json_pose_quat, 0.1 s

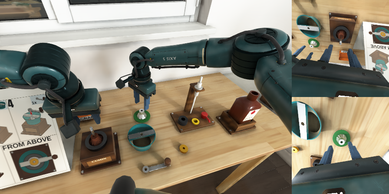R 539 -52 90, -1 1 -100, 81 58 0, 48. L 392 123 184, 25 0 -97, 0 100 1, 48. Base. Head -8 41. Camera 113 -11 499, 75 -10 -66, -14 -99 0
{"right": {"position": [0.539, -0.052, 0.090], "rotation": [0.006, -0.456, -0.890, -0.003], "gripper": 0.048}, "left": {"position": [0.392, 0.123, 0.184], "rotation": [0.126, 0.001, 0.992, 0.002], "gripper": 0.048}, "base": [0.000, 0.000, 0.000], "head": [-0.137, 0.715]}

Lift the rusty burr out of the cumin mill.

{"right": {"position": [0.541, -0.051, 0.083], "rotation": [0.002, -0.467, -0.884, -0.006]}, "left": {"rotation": [0.127, 0.001, 0.992, 0.001]}}
